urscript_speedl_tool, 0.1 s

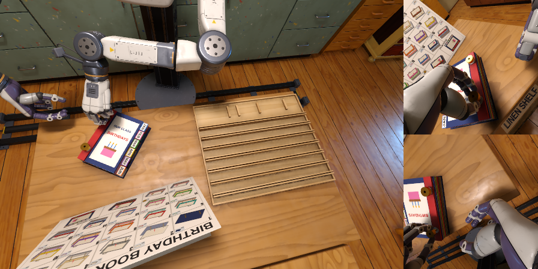R -417 555 323, 87 43 25, -30 85 -42, 36, tips 15 22 125, 24 73 126, 6 72 125, -10 40 67, -21 39 60. L -288 575 311, 1 100 0, 15 0 99, 17, tips 15 -31 124, 23 -64 125, 6 -63 125, -10 -43 56, -22 -42 51. Base. Camera 656, 7 92 40, 100 -8 0

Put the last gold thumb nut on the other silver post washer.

speedl(in_tool([0.000, 0.000, 0.000, 0.00, 0.00, 0.00]), a=5) # right
rq_move(160) # right
set_thumb([0.000, 0.000, 0.000]) # right
set_index([0.000, 0.000, 0.000]) # right
set_middle([0.000, 0.000, 0.000]) # right
set_ring([0.000, 0.000, 0.000]) # right
set_little([0.000, 0.000, 0.000]) # right
speedl(in_tool([-0.002, 0.007, 0.020, 0.00, 0.00, 0.00]), a=5) # left
rq_move(248) # left
set_thumb([0.000, 0.000, 0.000]) # left
set_index([0.000, 0.000, 0.000]) # left
set_middle([0.000, 0.000, 0.000]) # left
set_ring([0.000, 0.000, 0.000]) # left
set_little([0.000, 0.000, 0.000]) # left
set_base([0.000, 0.000, 0.00])
